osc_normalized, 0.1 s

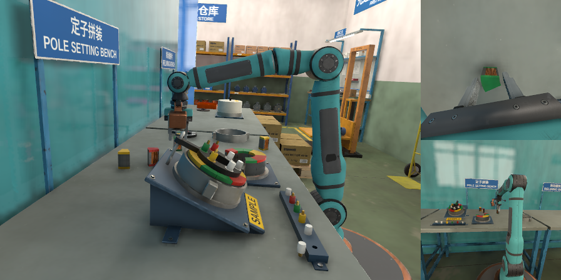R 664 198 54, 0 0 -100, -90 -44 0, 51. Base. Camera 139 1194 321, 35 -91 -23, -93 -37 6

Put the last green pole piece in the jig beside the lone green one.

[0.000, 0.000, 0.000, 0.000, 0.000, 0.000, 0.54, 0.000, 0.000, 0.000]
